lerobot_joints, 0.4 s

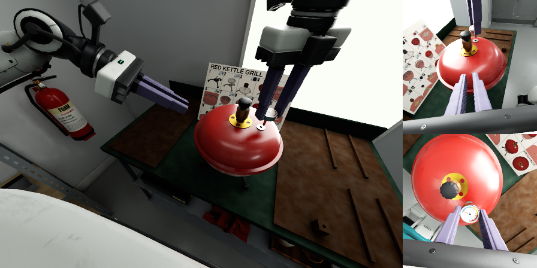R joints 126 14 -103 80 -55 94 30, 453 -41 303, 0 0 -100, 54 -84 0, 39. L joints 89 83 -69 124 -54 57 -29, 407 172 303, 31 -76 -57, -93 -38 0, 13. Torso joints 371. Base. Camera 146 28 501, 66 23 -72, 33 -94 0
{"right_j1.pos": 126.0, "right_j2.pos": 14.2, "right_j3.pos": -102.9, "right_j4.pos": 79.5, "right_j5.pos": -55.5, "right_j6.pos": 93.7, "right_j7.pos": 29.6, "right_grip.pos": 30, "left_j1.pos": 89.0, "left_j2.pos": 83.5, "left_j3.pos": -68.6, "left_j4.pos": 124.4, "left_j5.pos": -53.6, "left_j6.pos": 57.0, "left_j7.pos": -29.2, "left_grip.pos": 10, "t1.pos": 370.8, "forward.pos": 0.0, "left.pos": 0.0, "turn_left.pos": 0.0}

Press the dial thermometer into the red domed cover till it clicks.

{"right_j1.pos": 125.3, "right_j2.pos": 13.9, "right_j3.pos": -103.2, "right_j4.pos": 80.4, "right_j5.pos": -56.2, "right_j6.pos": 92.3, "right_j7.pos": 30.6, "right_grip.pos": 21, "left_j1.pos": 89.0, "left_j2.pos": 83.5, "left_j3.pos": -68.6, "left_j4.pos": 124.4, "left_j5.pos": -53.6, "left_j6.pos": 57.0, "left_j7.pos": -29.2, "left_grip.pos": 10, "t1.pos": 370.8, "forward.pos": 0.0, "left.pos": 0.0, "turn_left.pos": 0.0}
